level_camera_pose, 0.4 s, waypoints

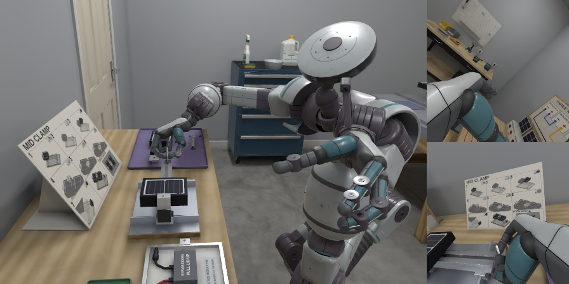R -148 514 1037, 3 73 -69, -100 2 -2, 0, tips 24 45 133, 28 68 136, 9 56 79. L 156 248 424, -87 24 -43, -44 1 90, 119, tips 21 14 152, 30 -130 154, 6 -130 154. Base. Camera 612, 1 39 92, 100 -3 0
R463628509503573431400502498000t500500500i500500500m500500500 L539562356413524457456501590119t500500500i500500500m500500500 B500500500

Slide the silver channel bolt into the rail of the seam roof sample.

R463629508t501503498i500497498m500499500 L539562356413523457456501590119
